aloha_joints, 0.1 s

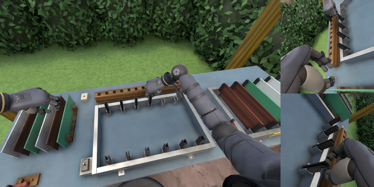R joints 35 24 -25 86 69 -82 -72, 565 -130 108, 24 7 -97, -6 100 6, 2, tips 15 36 124, 16 60 125, 7 45 63, -10 43 56, -22 42 51. L joints 67 91 -74 123 104 -39 -44, 446 307 243, 29 0 -96, -44 89 -14, 18, tips 15 -31 124, 24 -63 125, 6 -63 126, -10 -40 66, -21 -39 60. Torso joints 753. Base. Camera 127 -10 660, 64 -9 -76, -13 -99 0
[1.163, 1.587, -1.285, 2.148, 1.811, -0.684, -0.777, 0.18, 0.015, -0.031, 0.124, 0.024, -0.063, 0.125, 0.006, -0.063, 0.126, -0.010, -0.040, 0.066, -0.021, -0.039, 0.060, 0.603, 0.417, -0.440, 1.499, 1.196, -1.430, -1.262, 0.02, 0.015, 0.036, 0.124, 0.016, 0.060, 0.125, 0.007, 0.045, 0.063, -0.010, 0.043, 0.056, -0.022, 0.042, 0.051, 0.753, 0.000, 0.000, 0.000]

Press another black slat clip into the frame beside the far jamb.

[1.163, 1.582, -1.285, 2.143, 1.810, -0.686, -0.776, 0.18, 0.015, -0.031, 0.124, 0.024, -0.063, 0.125, 0.006, -0.063, 0.126, -0.010, -0.040, 0.066, -0.021, -0.039, 0.060, 0.594, 0.411, -0.445, 1.478, 1.192, -1.416, -1.280, 0.00, 0.019, 0.064, 0.111, 0.021, 0.032, 0.112, 0.007, 0.045, 0.064, -0.010, 0.043, 0.056, -0.021, 0.041, 0.051, 0.752, 0.000, 0.000, 0.000]
